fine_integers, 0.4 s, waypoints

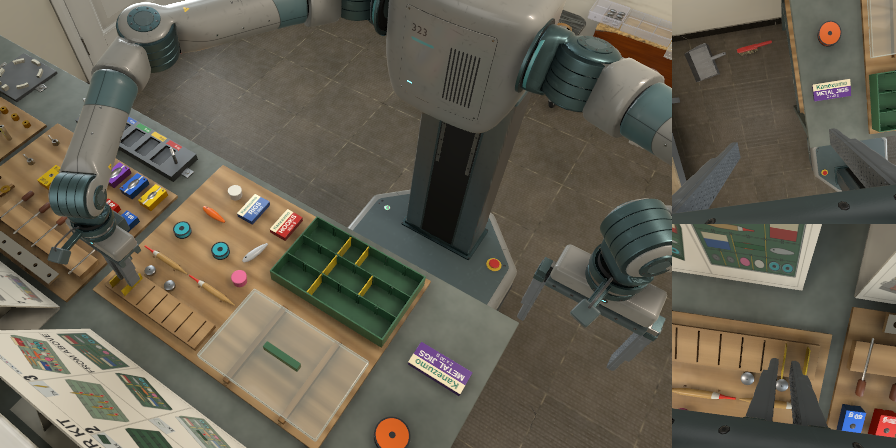R 752 -328 64, 0 0 -100, 1 -100 0, 17. L 493 422 259, 0 0 -100, 0 -100 0, 128. Base. Camera 975 352 1053, -46 -34 -82, -57 82 -1
75157,-32789,6415,31407,141,-3,1688,49344,42161,25867,31411,0,-29,12800,0,0,0

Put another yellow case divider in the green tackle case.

75304,-32778,4205,31400,135,-3,1688,49371,42136,25857,31417,-1,-18,12800,9,6,6
